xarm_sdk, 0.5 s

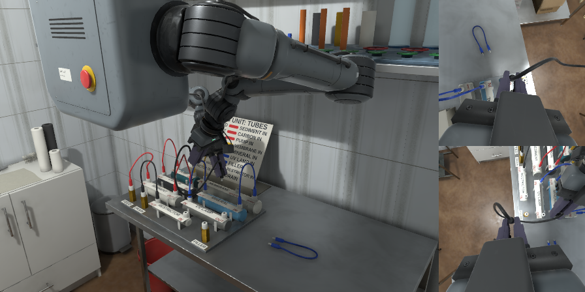R 271 66 1206, -4 52 -86, 100 9 1, 12. L 413 89 1101, -21 -54 -82, -94 35 1, 12. Base. Camera -397 -657 1615, 69 64 -35, 67 -74 -3
right.set_servo_cartesian([271.1, 66.0, 1206.1, 179.6, -31.1, 95.1])
right.set_gripper_position(112)
left.set_servo_cartesian([412.6, 89.1, 1101.5, 179.3, -35.4, -110.2])
left.set_gripper_position(113)
base.move(0.0, 0.0, 0.0)

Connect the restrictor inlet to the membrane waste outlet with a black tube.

right.set_servo_cartesian([226.8, 189.5, 1090.3, 180.0, -36.0, 90.6])
right.set_gripper_position(4)
left.set_servo_cartesian([487.9, 176.8, 1091.3, 179.7, -37.2, -104.7])
left.set_gripper_position(1)
base.move(0.1, 0.2, 0.0)
